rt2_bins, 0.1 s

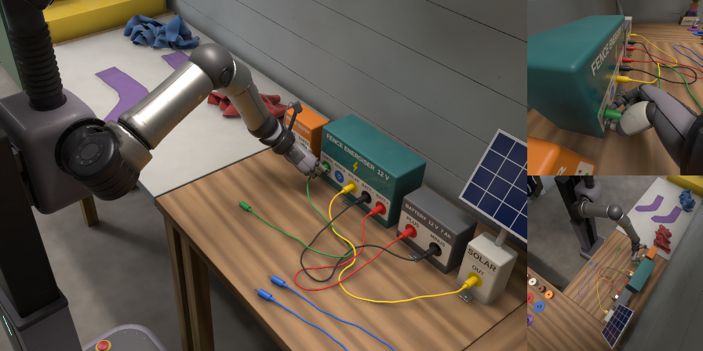R 616 -197 54, 73 -7 -68, -24 -96 -16, 6, tips 9 28 103, 14 55 105, 6 37 57, -9 35 51. Base. Camera -263 -984 974, 51 59 -63, 76 -65 0

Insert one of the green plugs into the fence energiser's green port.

0 121 127 137 126 127 131 141 129 125 128 128 130 128 128 128 128 128 128 130 128 128 128
